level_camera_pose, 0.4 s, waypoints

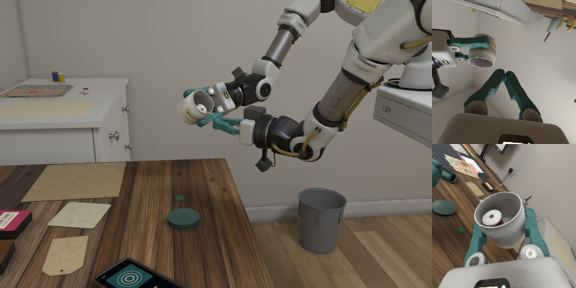R -44 211 853, -79 14 -59, -44 -80 40, 61. L 12 218 753, -86 -1 52, -52 2 -86, 0. Camera 409, 0 33 94, 100 -1 0
R489553463421514441456420540061 L503555438414499552448502414000

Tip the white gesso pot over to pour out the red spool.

R489542457420505440485402513052 L502546442433444549441500419000
